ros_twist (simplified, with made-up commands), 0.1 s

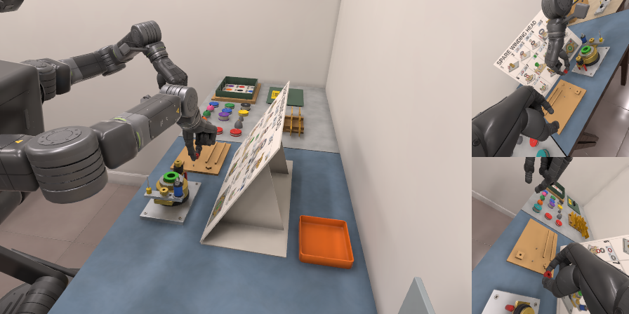R 528 99 79, 0 0 -100, 38 92 0, 3, tips 15 33 124, 16 58 125, 6 45 63, -10 43 56, -22 42 51. L 435 274 162, 0 1 -100, -81 58 0, 7, tips 15 -31 124, 15 -63 125, 7 -43 74, -10 -40 66, -21 -39 59. Base. Camera 619 -703 533, 2 87 -50, 100 -1 3

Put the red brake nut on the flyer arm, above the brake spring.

right_twist: {linear: {x: -0.020, y: -0.138, z: 0.091}, angular: {x: 0.00, y: -0.01, z: 0.58}}
right_gripper: {position: 0.001}
right_thumb: {thumb_x: 0.000, thumb_y: 0.000, thumb_z: 0.000}
right_index: {index_x: 0.000, index_y: 0.000, index_z: 0.000}
right_middle: {middle_x: 0.000, middle_y: 0.000, middle_z: 0.000}
right_ring: {ring_x: 0.000, ring_y: 0.000, ring_z: 0.000}
right_little: {little_x: 0.000, little_y: 0.000, little_z: 0.000}
left_twist: {linear: {x: 0.000, y: 0.000, z: 0.000}, angular: {x: 0.00, y: 0.00, z: 0.00}}
left_gripper: {position: 0.007}
left_thumb: {thumb_x: 0.000, thumb_y: 0.000, thumb_z: 0.000}
left_index: {index_x: 0.000, index_y: 0.000, index_z: 0.000}
left_middle: {middle_x: 0.000, middle_y: 0.000, middle_z: 0.000}
left_ring: {ring_x: 0.000, ring_y: 0.000, ring_z: 0.000}
left_little: {little_x: 0.000, little_y: 0.000, little_z: 0.000}
cmd_vel: {linear: {x: 0.000, y: 0.000}, angular: {z: 0.00}}
